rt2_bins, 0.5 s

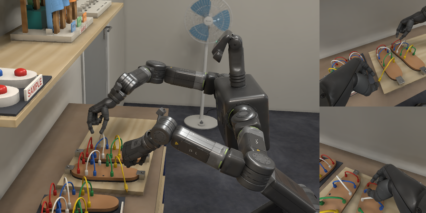R 615 86 148, 5 45 -89, 99 -12 0, 9, tips 15 30 124, 15 64 126, 6 44 74, -10 40 66, -22 39 59. L 463 346 150, -7 -42 -90, -99 14 1, 10, tips 15 -29 124, 16 -64 125, 6 -44 74, -10 -40 66, -21 -39 59. Base. Camera 469 1746 911, -6 -93 -37, -100 5 3

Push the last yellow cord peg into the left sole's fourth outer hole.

0 133 121 131 131 127 124 230 128 128 128 128 128 128 128 128 128 128 128 128 128 128 128 135 120 128 193 128 148 228 128 128 128 128 128 128 128 128 128 128 128 128 128 128 128 128 128 128
